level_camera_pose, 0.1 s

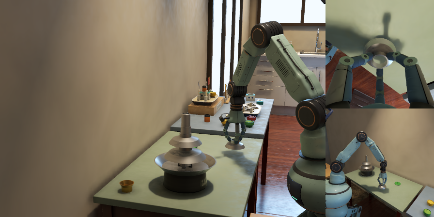R 357 568 1898, 0 100 0, -1 0 100, 37, tips 0 -26 146, 22 13 147, -23 14 146. Base. Camera 650, 0 21 98, 100 0 0
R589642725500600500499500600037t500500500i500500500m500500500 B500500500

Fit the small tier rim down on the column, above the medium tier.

R583634716501600500494500600022t500511496i486492494m513492494
